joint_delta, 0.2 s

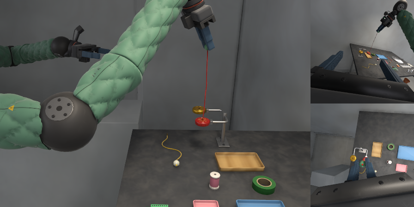R joints 86 8 -51 71 -125 103 33, 972 75 1188, 42 13 -90, 29 -96 -1, 19. L joints -21 76 26 142 31 -28 -123, 622 367 1098, 91 -40 -7, -39 -91 10, 110. Torso joints 577. Camera 767 -807 1358, 5 92 -38, 100 -5 0

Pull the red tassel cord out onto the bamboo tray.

R514497502492502503499481
